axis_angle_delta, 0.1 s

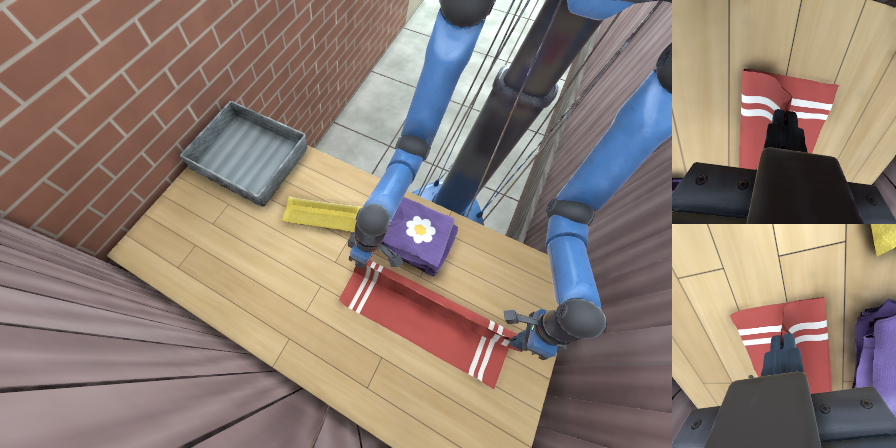R 569 -190 111, 16 0 -99, -99 1 -16, 2. L 562 261 112, 16 0 -99, 99 0 16, 2. Base. Camera 828 -95 977, -35 -23 -91, -50 87 -3

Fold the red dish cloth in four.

right position: 1.6 0.0 -1.4; rotation: -0.03 1.00 0.00 1.5; gripper: 0.1
left position: 1.6 0.0 -1.4; rotation: -0.03 1.00 0.00 2.0; gripper: 0.0
